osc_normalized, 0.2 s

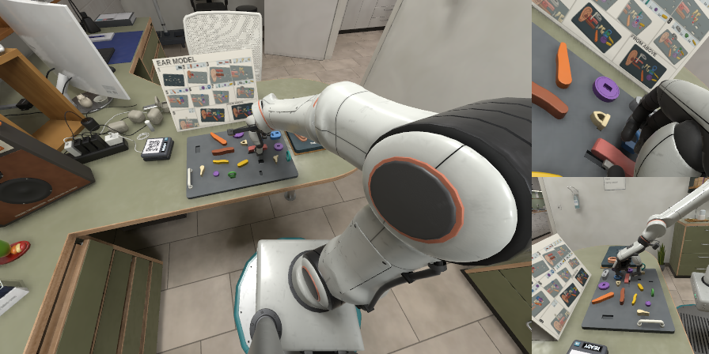R 553 198 40, 0 0 -100, 97 24 0, 22, tips 24 36 154, 24 97 156, 9 62 106, -14 57 94, -31 56 85. Camera 12 157 602, 56 0 -83, 0 -100 0

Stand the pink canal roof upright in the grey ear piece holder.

[0.002, -0.002, -0.013, 0.000, 0.000, 0.000, 0.68, 0.000, 0.000, 0.000, 0.000, 0.000, 0.000, 0.000, 0.000, 0.000, 0.000, 0.000, 0.000, 0.000, 0.000, 0.000]
